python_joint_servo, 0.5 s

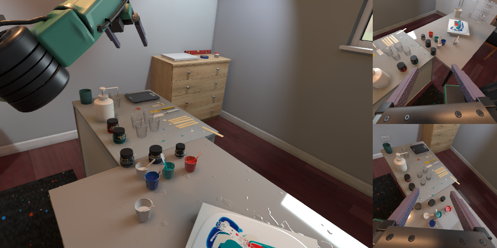R joints 73 119 -43 110 -68 70 -14, 384 -409 1259, 74 1 -67, 15 -98 15, 75. L joints 45 41 -29 98 -78 85 -39, 414 19 1130, 0 -80 -60, -99 -10 14, 80. Torso joints 803. Camera -284 -712 1362, 88 14 -46, 20 -98 8
right.servo_j([1.281, 2.076, -0.749, 1.914, -1.194, 1.216, -0.238])
right.gripper.move(0.075)
left.servo_j([0.784, 0.715, -0.498, 1.719, -1.364, 1.485, -0.684])
left.gripper.move(0.080)
torso.move(0.803)

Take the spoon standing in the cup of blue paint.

right.servo_j([1.334, 2.305, -1.170, 2.119, -1.326, 0.907, -0.132])
right.gripper.move(0.072)
left.servo_j([0.786, 0.714, -0.499, 1.717, -1.364, 1.485, -0.683])
